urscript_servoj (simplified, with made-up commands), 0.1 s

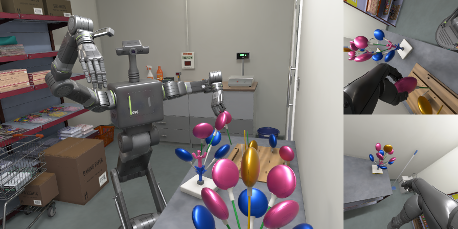R joints 125 41 -75 63 -98 102 -159, 517 -321 1409, 0 0 -100, 100 0 0, 96, tips 15 -12 123, 21 106 124, 4 106 125, -13 107 122, -28 104 102. L joints 113 102 -91 132 96 -79 -41, 300 400 1106, 24 41 -88, -45 85 28, 28, tips 16 -25 125, 20 -69 126, 3 -67 125, -10 -40 66, -21 -39 60. Torso joints 351. Base. Camera 1467 -534 1547, -85 44 -28, 47 88 -6
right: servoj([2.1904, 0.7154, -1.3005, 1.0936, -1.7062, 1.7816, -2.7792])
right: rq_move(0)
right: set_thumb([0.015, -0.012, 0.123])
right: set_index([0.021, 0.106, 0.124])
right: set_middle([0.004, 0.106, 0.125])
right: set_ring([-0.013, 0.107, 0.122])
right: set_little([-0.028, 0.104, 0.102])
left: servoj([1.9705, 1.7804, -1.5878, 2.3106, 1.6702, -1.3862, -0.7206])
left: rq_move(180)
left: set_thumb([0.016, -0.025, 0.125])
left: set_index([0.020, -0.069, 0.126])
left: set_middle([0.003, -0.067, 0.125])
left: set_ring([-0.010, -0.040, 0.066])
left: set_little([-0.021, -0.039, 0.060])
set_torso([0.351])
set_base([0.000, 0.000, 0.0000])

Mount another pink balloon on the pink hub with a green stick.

left: servoj([1.9818, 1.6086, -1.5155, 2.3780, 1.7433, -1.4611, -0.6270])
left: rq_move(220)
left: set_thumb([0.017, -0.039, 0.122])
left: set_index([0.020, -0.062, 0.124])
left: set_middle([0.004, -0.061, 0.123])
left: set_ring([-0.010, -0.040, 0.065])
left: set_little([-0.021, -0.039, 0.059])
set_base([0.000, 0.000, -0.0003])
